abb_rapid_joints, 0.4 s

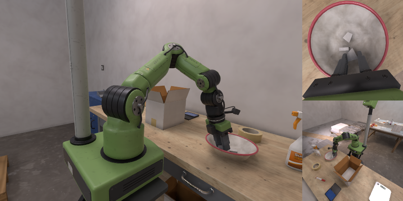R joints -17 56 -66 121 -45 0 -170, 407 -171 47, 27 -21 -94, -42 -90 8, 31. Torso joints 277. Camera -222 -387 361, 66 72 -21, 74 -67 4
MoveAbsJ [-16.7,56.3,-66.5,120.6,-45.1,-0.3,-169.7], vmax, fine, tool0;
g_MoveTo 31.4;
Set_torso [277.3];

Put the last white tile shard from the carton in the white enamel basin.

MoveAbsJ [-15.6,59.3,-64.2,120.7,-44.8,-3.8,-169.1], vmax, fine, tool0;
g_MoveTo 45.4;
